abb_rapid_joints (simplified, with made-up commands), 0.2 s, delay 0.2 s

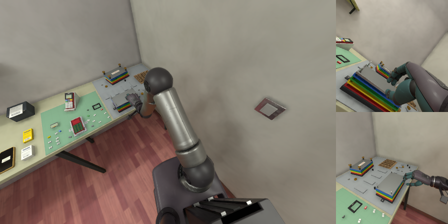R joints -15 52 6 103 -5 -57 -5, 664 248 965, 66 26 -71, 64 31 71, 15, tips 15 31 124, 24 61 125, 7 62 126, -10 40 66, -21 39 59. Torso joints 721. Base. Camera 14 134 1598, 58 -17 -80, -28 -96 0
MoveAbsJ [-15.0,52.5,6.0,102.7,-4.7,-56.9,-5.1], v10, fine, tool0;
g_MoveTo 15.3;
Set_thumb [15.1,31.4,124.0];
Set_index [23.8,61.4,125.2];
Set_middle [6.8,62.1,125.5];
Set_ring [-10.2,40.2,65.9];
Set_little [-21.3,39.3,59.1];
Set_torso [720.7];
Set_base [0.0,0.0,0.0];

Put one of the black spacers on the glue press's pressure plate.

MoveAbsJ [-10.0,52.0,14.2,103.3,10.1,-60.4,-12.4], v200, fine, tool0;
g_MoveTo 15.4;
Set_thumb [14.8,31.8,123.4];
Set_index [23.7,61.3,125.2];
Set_ring [-10.3,40.1,65.9];
Set_little [-20.9,39.4,59.2];
